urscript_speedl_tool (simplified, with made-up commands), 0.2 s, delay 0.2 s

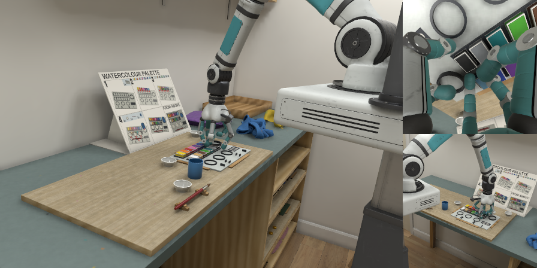R 73 366 1203, 0 100 0, -88 0 47, 38, tips 0 -43 146, 26 -8 108, 11 15 147, -11 16 147, -26 -8 109. Base. Camera 406, 2 27 96, 100 -9 0

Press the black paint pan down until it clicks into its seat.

speedl(in_tool([0.002, 0.000, -0.034, 0.00, 0.00, 0.00]), a=5)
rq_move(198)
set_thumb([0.000, 0.000, 0.000])
set_index([0.000, 0.000, 0.000])
set_middle([0.000, 0.000, 0.000])
set_ring([0.000, 0.000, 0.000])
set_little([0.000, 0.000, 0.000])
set_base([0.000, 0.000, 0.00])
